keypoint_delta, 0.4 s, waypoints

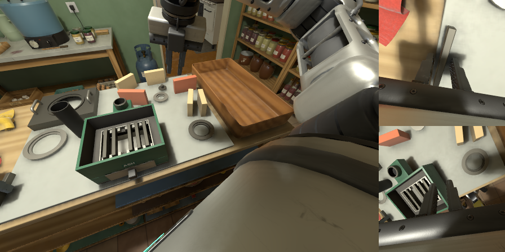R -40 182 357, -16 97 21, 99 16 -1, 18. L -574 439 115, 0 100 0, 95 0 32, 32. Base. Head -38 50. Camera 472, 0 76 64, 100 0 0

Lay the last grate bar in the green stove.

R500500500 L500500500470499490530499510
